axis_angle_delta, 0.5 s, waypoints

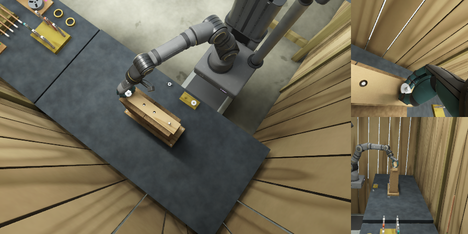R 548 -213 325, 0 0 -100, 87 -50 0, 22, tips 13 20 104, 17 55 105, 3 54 105. Base. Camera 662 126 1296, -16 -11 -98, -60 80 0

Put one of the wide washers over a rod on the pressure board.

position: 0.0 0.0 -0.2; gripper: 0.7; thumb: 0.0 1.8 -0.5; index: -0.1 -1.2 -0.4; middle: 0.1 -0.7 -0.2
base: 0.0 0.0 0.0
